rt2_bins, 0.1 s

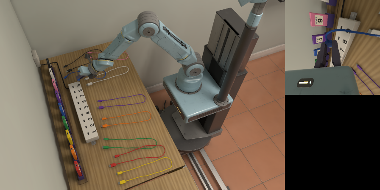R 670 -182 125, 77 -19 -60, -63 -35 -69, 15. Base. Camera 727 872 1303, -23 -55 -80, -93 38 0

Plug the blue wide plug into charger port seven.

0 127 136 127 100 127 147 254 128 128 128
